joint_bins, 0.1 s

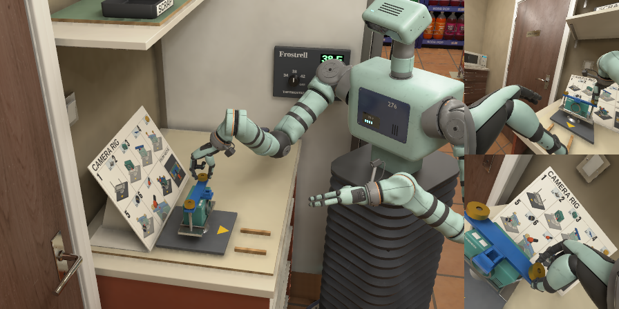R joints 56 9 0 83 36 -144 105, 601 -234 162, 0 -1 -100, 66 -75 0, 12, tips 6 23 105, 18 57 105, 6 37 60. L joints 12 31 -16 135 45 -56 85, 434 88 183, 26 -86 -45, -95 -16 -25, 81, tips 13 10 103, 18 -89 104, 3 -89 105. Torso joints 280. Base. Camera 1340 871 952, -54 -70 -48, -79 61 -1

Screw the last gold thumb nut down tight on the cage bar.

128 128 128 128 128 128 128 0 129 128 128 128 128 128 128 128 128 128 128 128 128 128 128 128 255 128 128 128 128 128 128 128 128 128 128 128 128 128
